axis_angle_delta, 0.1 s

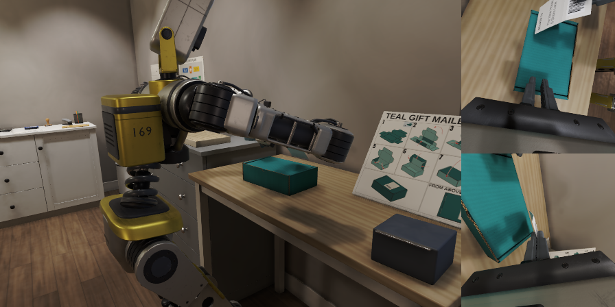R 449 -14 174, 82 10 -56, 56 5 83, 0. L 480 150 136, 5 -53 -85, -100 -9 0, 12. Base. Camera -278 -805 386, 52 83 -23, 84 -54 -4

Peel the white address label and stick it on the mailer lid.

right position: -0.2 4.8 -0.5; rotation: -0.03 -0.96 -0.29 1.5
left position: 0.0 0.0 0.0
base: 0.0 0.0 0.0
